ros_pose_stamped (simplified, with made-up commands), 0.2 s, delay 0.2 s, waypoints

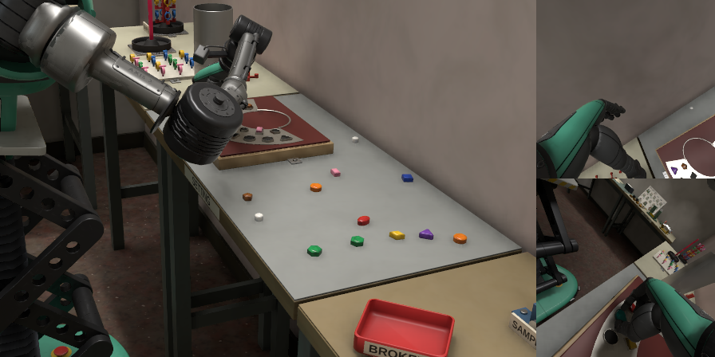R 411 28 46, -1 2 -100, -32 95 2, 9, tips 16 28 125, 16 61 126, 7 44 69, -10 41 61, -21 40 55. L 587 119 371, 0 0 -100, -100 0 0, 96, tips 15 12 123, 21 -106 124, 4 -106 125, -13 -107 122, -28 -104 102. Base. Camera -35 -1288 563, 37 83 -42, 92 -39 3
right_pose: {position: {x: 0.4114, y: 0.0285, z: 0.0465}, orientation: {x: 0.164, y: -0.986, z: -0.010, w: 0.003}}
right_gripper: {position: 0.0094}
right_thumb: {thumb_x: 0.0155, thumb_y: 0.0279, thumb_z: 0.1251}
right_index: {index_x: 0.0158, index_y: 0.0609, index_z: 0.1265}
right_middle: {middle_x: 0.0066, middle_y: 0.0436, middle_z: 0.0688}
right_ring: {ring_x: -0.0097, ring_y: 0.0413, ring_z: 0.0613}
right_little: {little_x: -0.0211, little_y: 0.0402, little_z: 0.0552}
left_pose: {position: {x: 0.5870, y: 0.1187, z: 0.3706}, orientation: {x: 0.707, y: -0.707, z: 0.000, w: 0.000}}
left_gripper: {position: 0.0960}
left_thumb: {thumb_x: 0.0151, thumb_y: 0.0120, thumb_z: 0.1231}
left_index: {index_x: 0.0211, index_y: -0.1057, index_z: 0.1242}
left_middle: {middle_x: 0.0040, middle_y: -0.1062, middle_z: 0.1253}
left_ring: {ring_x: -0.0125, ring_y: -0.1069, ring_z: 0.1215}
left_little: {little_x: -0.0281, little_y: -0.1044, little_z: 0.1022}
base: {forward: 0.0000, left: 0.0000, turn_left: 0.000}

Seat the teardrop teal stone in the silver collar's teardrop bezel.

right_pose: {position: {x: 0.4130, y: 0.0213, z: 0.0623}, orientation: {x: 0.163, y: -0.987, z: -0.009, w: -0.001}}
right_gripper: {position: 0.0230}
right_thumb: {thumb_x: 0.0154, thumb_y: 0.0186, thumb_z: 0.1240}
right_index: {index_x: 0.0152, index_y: 0.0725, index_z: 0.1254}
right_middle: {middle_x: 0.0066, middle_y: 0.0436, middle_z: 0.0708}
right_ring: {ring_x: -0.0097, ring_y: 0.0408, ring_z: 0.0639}
right_little: {little_x: -0.0211, little_y: 0.0397, little_z: 0.0572}
left_pose: {position: {x: 0.5868, y: 0.1188, z: 0.3697}, orientation: {x: 0.707, y: -0.707, z: 0.000, w: 0.000}}
base: {forward: 0.0001, left: -0.0006, turn_left: 0.000}
